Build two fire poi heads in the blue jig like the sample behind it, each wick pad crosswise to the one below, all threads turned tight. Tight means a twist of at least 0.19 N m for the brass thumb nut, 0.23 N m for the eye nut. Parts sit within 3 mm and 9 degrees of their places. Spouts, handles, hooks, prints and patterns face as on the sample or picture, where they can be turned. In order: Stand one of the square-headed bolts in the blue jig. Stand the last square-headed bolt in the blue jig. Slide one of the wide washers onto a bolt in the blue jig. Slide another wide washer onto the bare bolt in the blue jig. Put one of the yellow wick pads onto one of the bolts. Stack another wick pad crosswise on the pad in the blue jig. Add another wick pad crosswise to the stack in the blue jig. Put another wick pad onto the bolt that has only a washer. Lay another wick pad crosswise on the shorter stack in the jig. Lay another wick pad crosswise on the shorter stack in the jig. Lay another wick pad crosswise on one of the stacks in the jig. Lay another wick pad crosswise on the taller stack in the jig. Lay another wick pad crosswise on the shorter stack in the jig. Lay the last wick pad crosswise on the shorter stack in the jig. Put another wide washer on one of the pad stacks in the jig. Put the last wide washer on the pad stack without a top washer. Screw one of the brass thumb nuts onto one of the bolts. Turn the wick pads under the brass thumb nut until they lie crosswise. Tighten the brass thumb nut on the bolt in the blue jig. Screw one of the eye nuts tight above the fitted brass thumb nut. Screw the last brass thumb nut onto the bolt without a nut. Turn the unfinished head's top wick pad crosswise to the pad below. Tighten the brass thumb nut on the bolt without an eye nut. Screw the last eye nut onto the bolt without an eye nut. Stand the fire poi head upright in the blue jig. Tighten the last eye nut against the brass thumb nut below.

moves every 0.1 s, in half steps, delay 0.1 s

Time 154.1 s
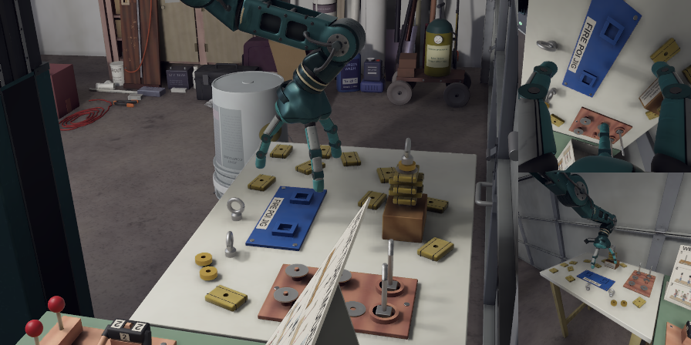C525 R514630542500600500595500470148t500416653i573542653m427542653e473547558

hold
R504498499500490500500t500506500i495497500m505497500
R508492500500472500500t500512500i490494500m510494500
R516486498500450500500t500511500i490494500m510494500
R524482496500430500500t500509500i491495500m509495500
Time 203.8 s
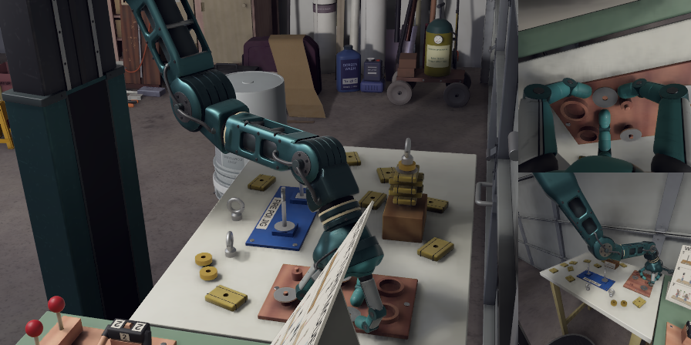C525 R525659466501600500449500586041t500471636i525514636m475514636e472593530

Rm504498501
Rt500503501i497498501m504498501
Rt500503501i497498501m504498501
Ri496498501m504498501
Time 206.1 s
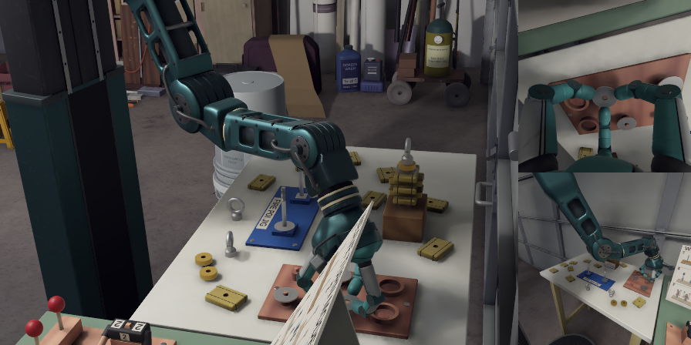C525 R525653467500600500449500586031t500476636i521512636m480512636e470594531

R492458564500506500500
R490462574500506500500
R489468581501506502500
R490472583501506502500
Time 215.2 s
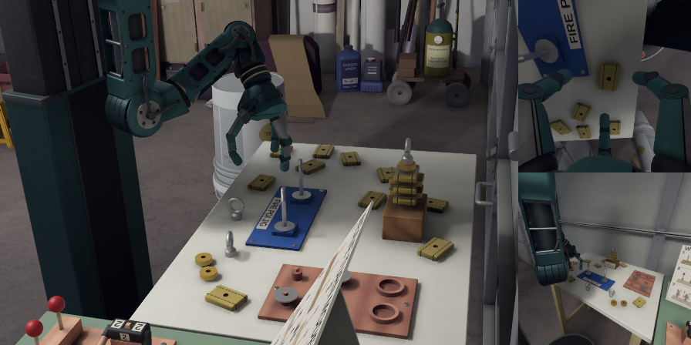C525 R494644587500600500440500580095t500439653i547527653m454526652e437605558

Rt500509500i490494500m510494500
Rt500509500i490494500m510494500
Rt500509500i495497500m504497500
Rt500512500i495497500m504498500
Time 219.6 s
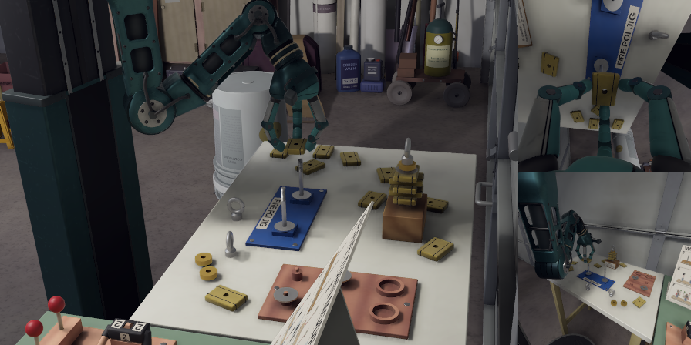C525 R512629567500600501418500558046t500470653i528516652m473516652e442606563

hold
hold
hold
R500502500498500501500
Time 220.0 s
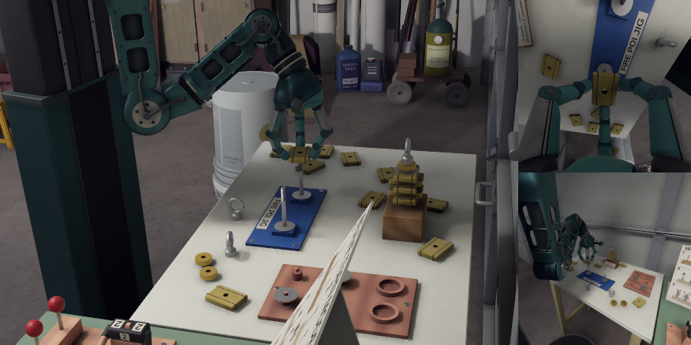C525 R513632565501600501417500555046t500470653i528516652m473516652e441606562

R500502500
R500504500
R500508500
R500510500
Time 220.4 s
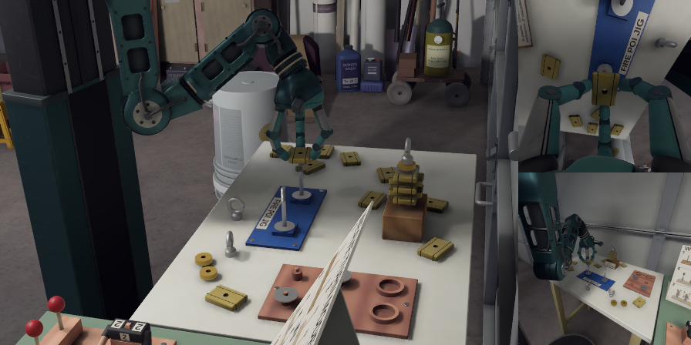C525 R513632565500600500416500555046t500470653i528516652m473516652e441606562

R502508499
R500506500
hold
hold
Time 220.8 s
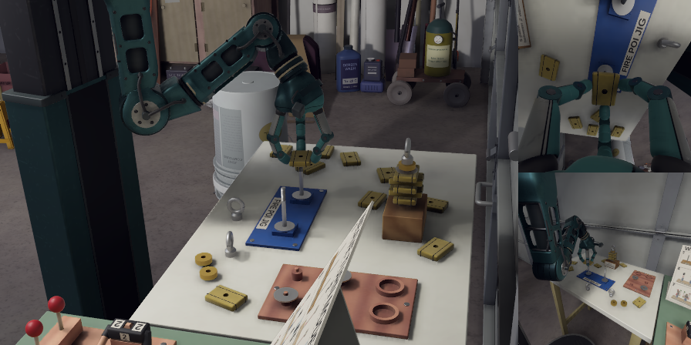C525 R513634565500600500416500555046t500470653i528516652m473516652e440605562

hold
R500522500
R500544500
R500552500
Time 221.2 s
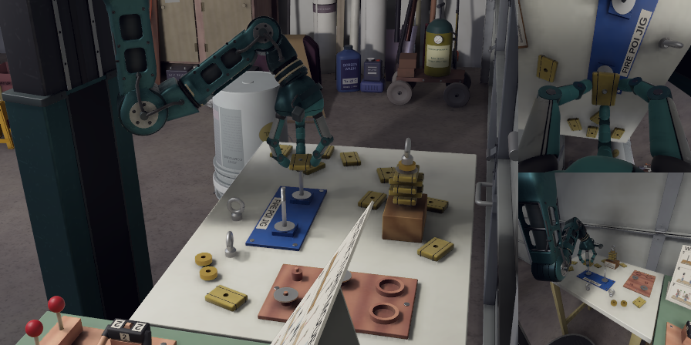C525 R513639565500600500416500555046t500470653i528516652m473516652e438605562

R500552500
R499552498
R499550498
R500534500
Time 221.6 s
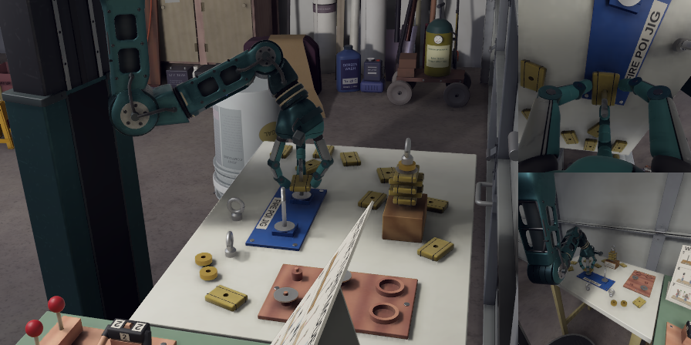C525 R513648565500600500416500555046t500470653i528516652m473516652e435605561

R500518500
R500506500
R500502500
hold
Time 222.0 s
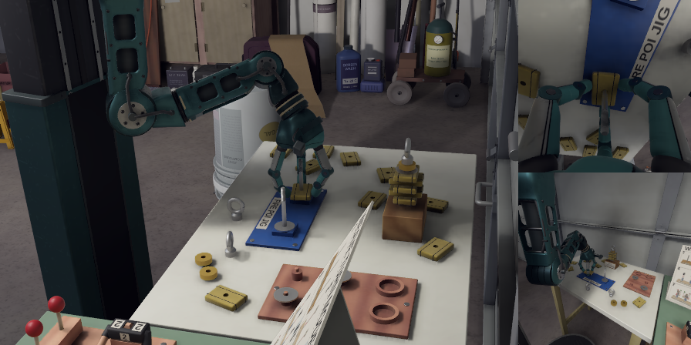C525 R513652565500600500417500555046t500470653i528516652m473516652e434605561

hold
Rt500501500i499499500m501500500
Rt500499500i499500500
Ri501501500m499501500
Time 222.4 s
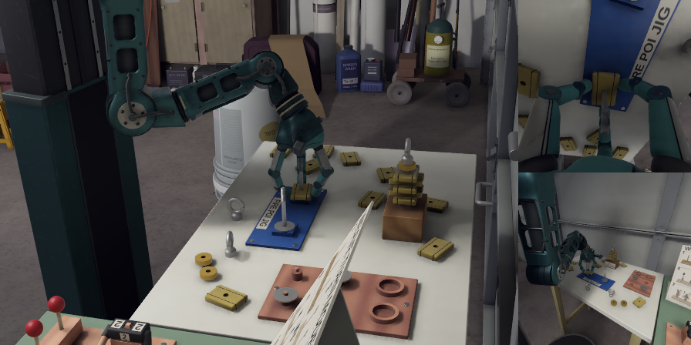C525 R513652565500600500416500555047t500469653i528516652m473516652e434605561

Rt500498500i502501500m498501500
Rt500498500i502501500m497502500
Rt500496500i503502500m497502500
Rt500496500i502501500
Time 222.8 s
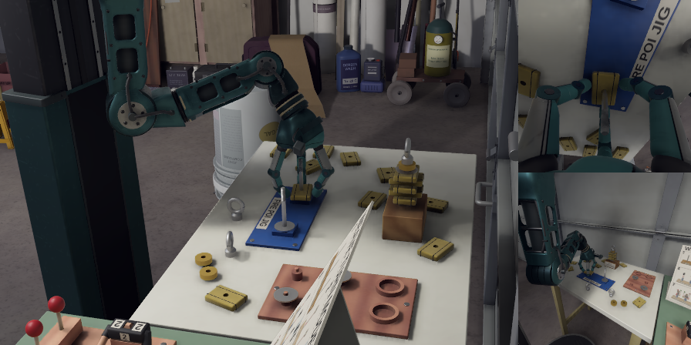C525 R513652565500600500416500555052t500466653i530518652m470517652e434605561

hold
hold
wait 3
R502484508500498500500m499501500
R504470522500492500500
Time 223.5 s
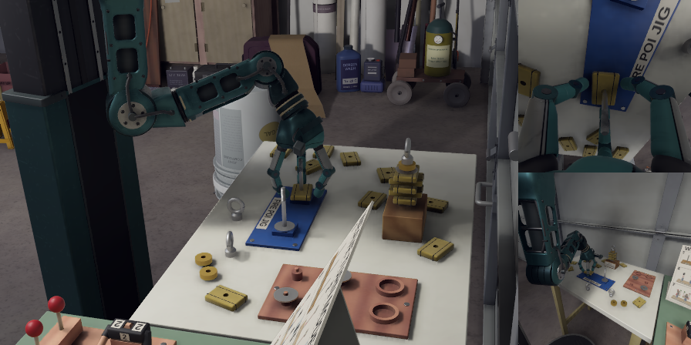C525 R513652565500600500416500555056t500464653i532518652m469518652e435605561

R507470550500480500500
R512478577500470500500
R517488597501464502500
R517496606501464502500
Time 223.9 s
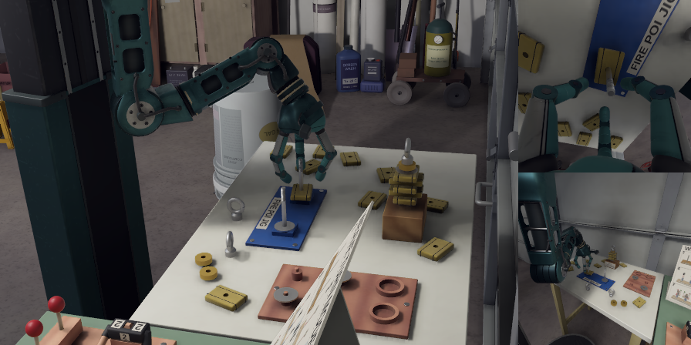C525 R514647575501600500410501544057t500464653i532518652m468519652e438605561

R516506604500466500500
R514512596500470500500
R511518571503478501500
R507520546503486501500
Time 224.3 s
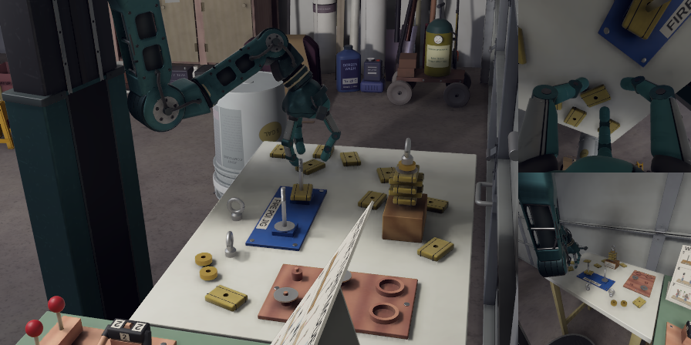C525 R518647596500600499402500520057t500464653i532518652m468519652e446605566

R504514521
R501504506
hold
hold
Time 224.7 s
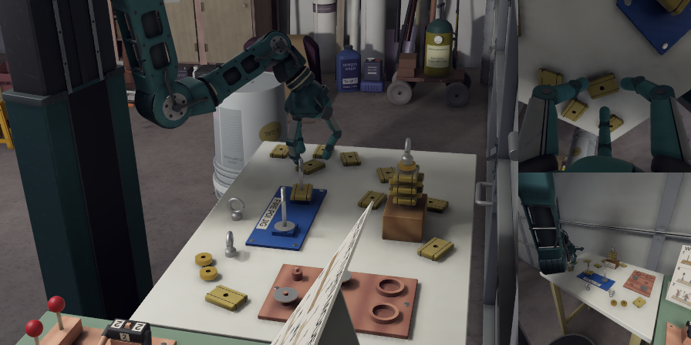C525 R519650603500600500401500514057t500464653i532518652m468519652e449605568

R502512499502500499500
R502524499
R500528500
R500524500
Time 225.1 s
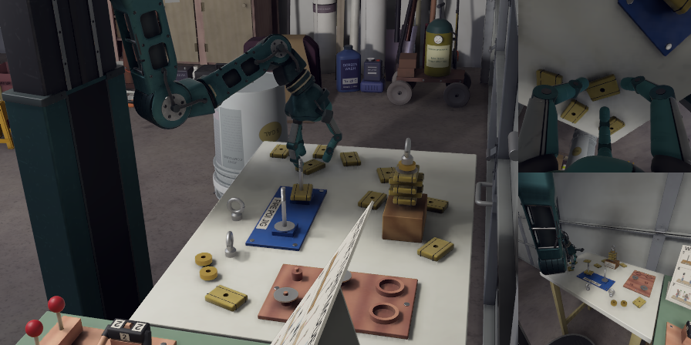C525 R519653603500600500401500514057t500464653i532518652m468519652e448605567

R500518500
R500512500
R500506500
hold
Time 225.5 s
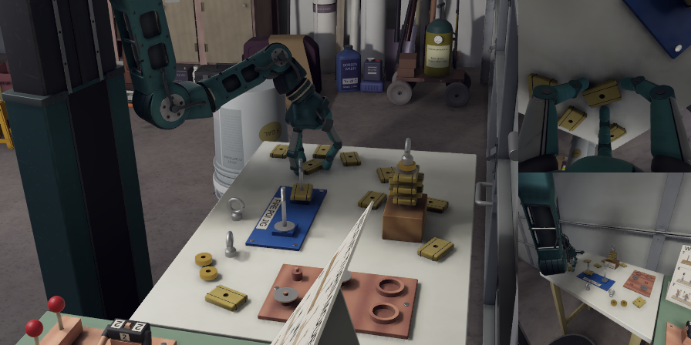C525 R519657603500600500401500514057t500464653i532518652m468519652e448605567

hold
Rt500506500i496498500m504498500
hold
Rt500506500i496498500m504498500
Rt500506500i496498500m504498500
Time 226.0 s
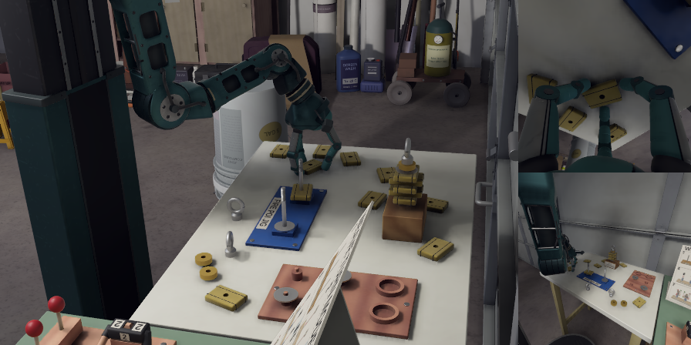C525 R519657603500600500401500514049t500468653i529517652m471517652e448605567

Rt500506500i496498500m501499500
Rt500502499i499499499m502499499
R500502500500500500500
Ri499500499
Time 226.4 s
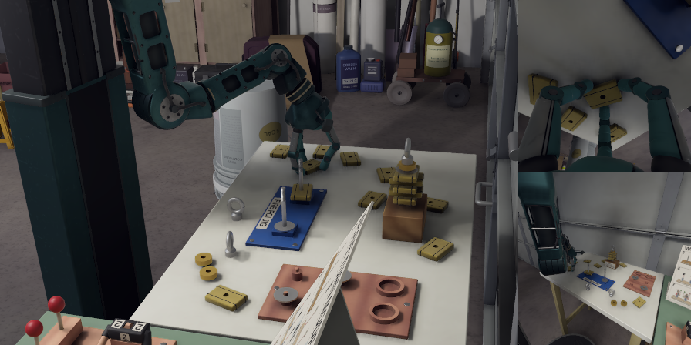C525 R519657603500600500401500514046t500471653i527516653m471517653e448605567

hold
hold
R498476492500504500500
R496452482500510500500
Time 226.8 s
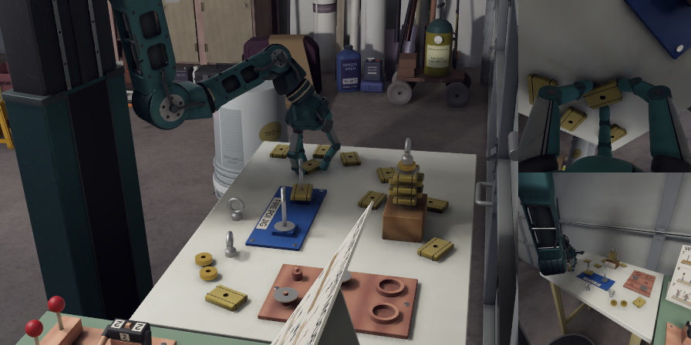C525 R519657603500600500401500514047t500470652i528516652m471517652e447605567

R494432461500522500500
R489426438500536500500
R486426422500546500500
R482434415499552503500
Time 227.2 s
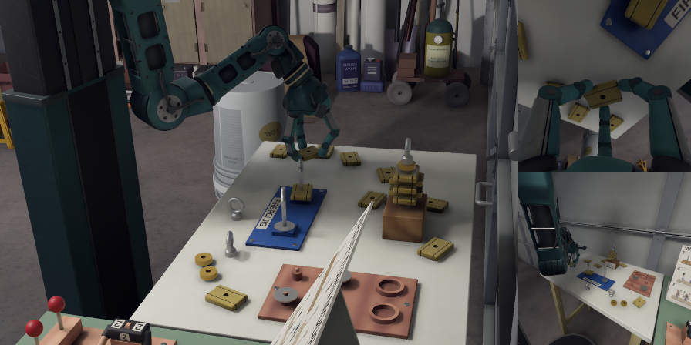C525 R517644595501600501404501529047t500470652i528516652m471516652e446605566

R483442412499556503500
R484450410498560501500
R485464411498560501500
R486480418498556501500
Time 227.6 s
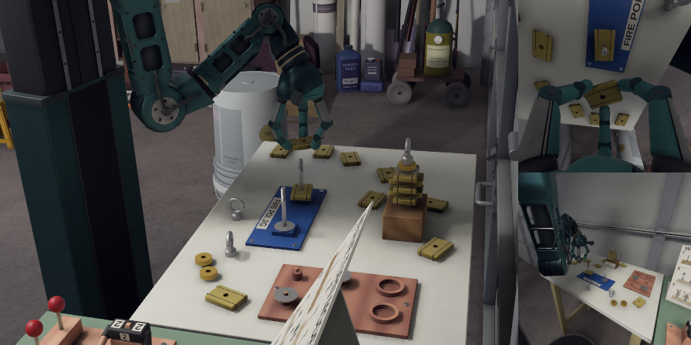C525 R514632577501600501423500564047t500470652i528516652m471516652e446605565

R490502440498542501500
R493520463498526501500
R496518482498514501500
hold
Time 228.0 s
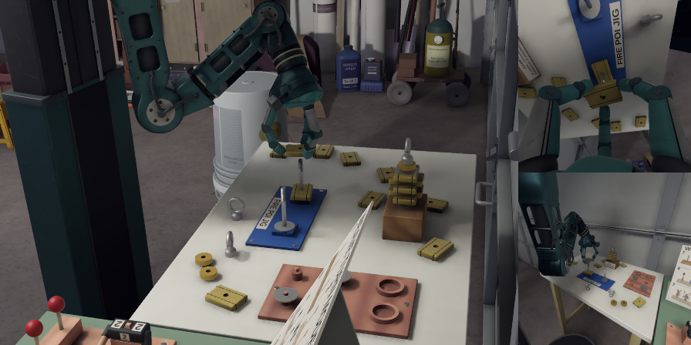C525 R511631564500600501447499585047t500470652i528516652m471516652e446605564

R500502500
hold
hold
R501500502500498500500
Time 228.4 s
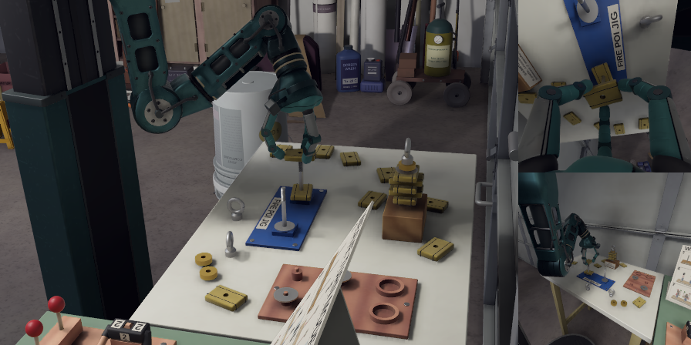C525 R511632563500600500449500586047t500470652i528516652m471516652e445605564

R502502504
R501506502498498501500m502500500
R502508499
R502510499
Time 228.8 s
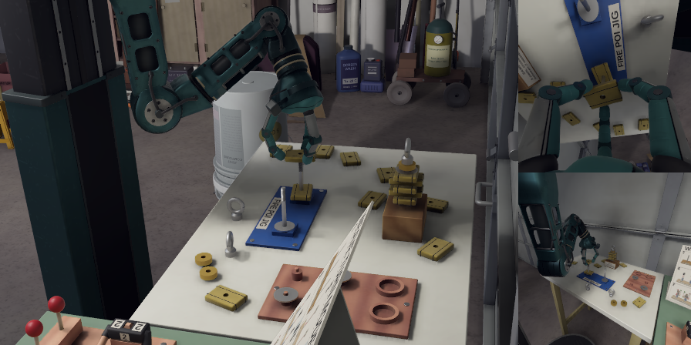C525 R511633563500600500448500585047t500470652i528516652m471517652e445605564

R500508500m502499500
hold
R500502500
Rt500501500
hold
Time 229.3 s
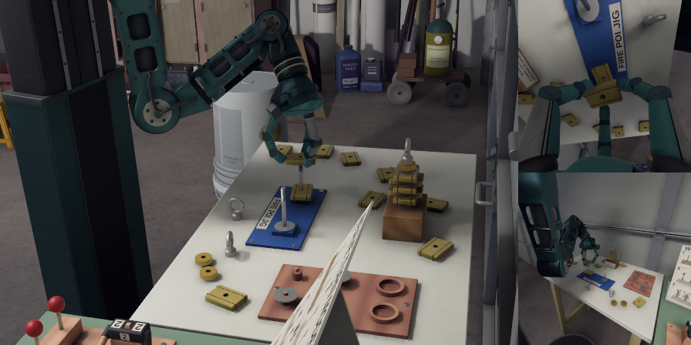C525 R511634563500600500448500585047t500470652i528516652m471516653e445605563

R500502500
R498518501i499500500
R498536501i499500500
R500544500i499500500
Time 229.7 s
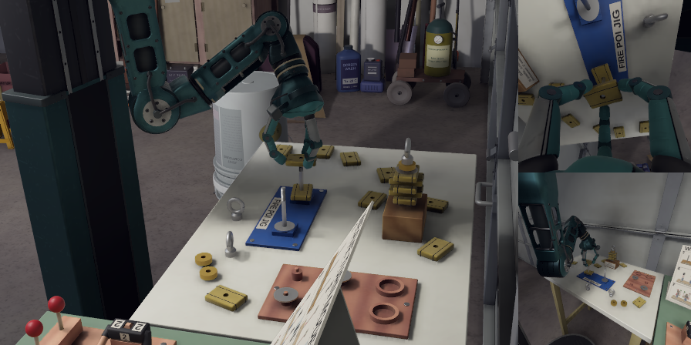C525 R511636563500600500448500585047t500470653i528516652m472516653e444605563

R500544500
R500544500
R500542500
R500530500
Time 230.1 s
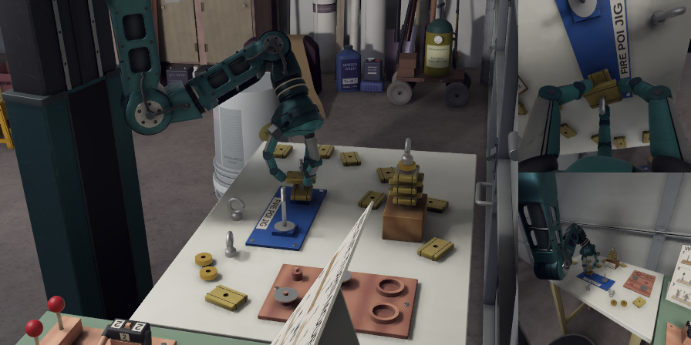C525 R511645563500600500448500585047t500470653i528516652m472516653e441606562

R500516500
R500506500
hold
hold
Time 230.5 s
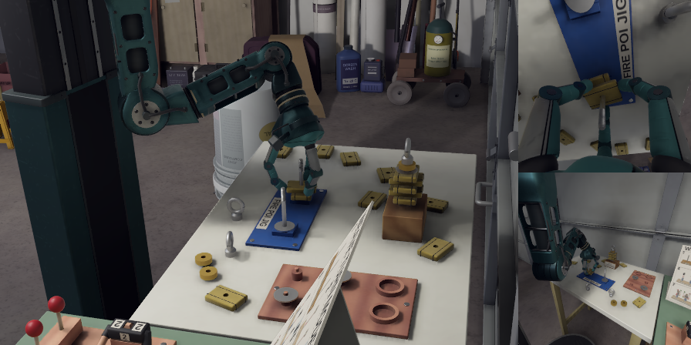C525 R511650563500600500448500585047t500470653i528516652m471516653e440605562

Rt500501500m501500500
Rt500501500i500500501
Rt500499500i501501500m499501500
Rt500498500i502501500m498501500
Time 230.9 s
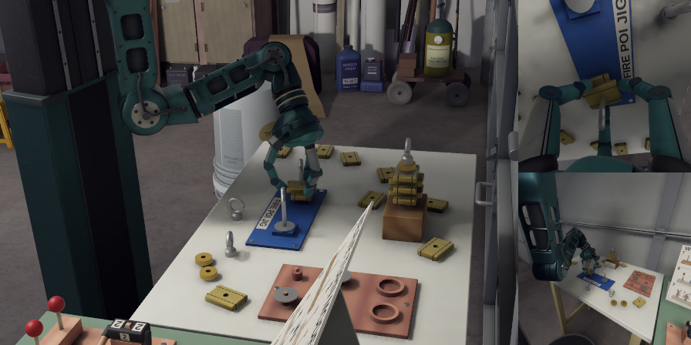C525 R511650563500600500448500585047t500470653i528516652m471517653e440605562

Rt500497500i502501500m497501500
Rt500497500i503502500m497502500
Rt500496500m497502500
Ri501501500
